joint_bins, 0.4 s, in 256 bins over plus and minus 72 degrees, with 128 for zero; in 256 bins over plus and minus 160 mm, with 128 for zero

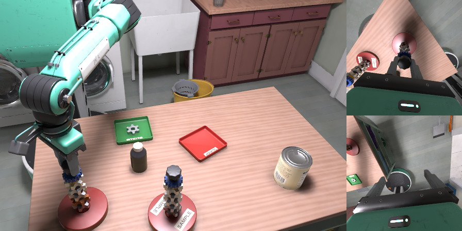R joints 138 29 -124 70 -50 99 -148, 636 -258 409, 0 0 -100, 0 -100 0, 110. L joints 112 14 -123 49 124 -84 159, 776 174 197, 0 0 -100, -74 -67 0, 34. Torso joints 466. Base. Camera 1256 330 737, -75 14 -65, 17 98 2

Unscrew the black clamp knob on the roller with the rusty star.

128 128 128 128 128 128 128 255 127 128 131 128 126 127 114 108 128 128 128 128
